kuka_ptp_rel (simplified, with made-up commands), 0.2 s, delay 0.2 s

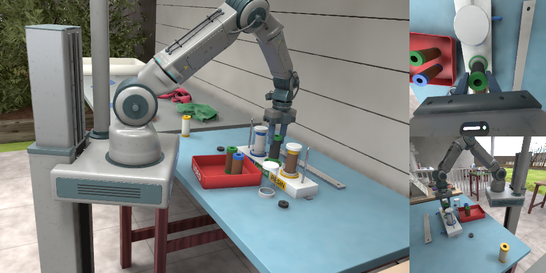R joints -11 44 30 97 -27 47 -65, 518 285 130, -1 0 -100, 89 46 -1, 38. Torso joints 544. Base. Camera 240 -913 557, 1 94 -34, 100 1 7

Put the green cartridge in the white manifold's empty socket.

PTP_REL {A1 -0.32, A2 0.90, A3 -0.47, A4 0.00, A5 -0.49, A6 -0.88, A7 0.31}
GRIP(28.0)
